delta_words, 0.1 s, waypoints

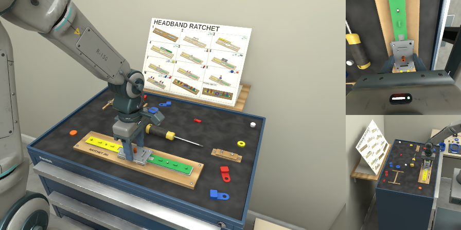R -112 505 546, 0 100 0, -40 0 -92, 51. Base. Camera 538, 0 57 82, 100 0 0

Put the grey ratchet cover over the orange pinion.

R right 0 tipaway 0 open 11 B500500500
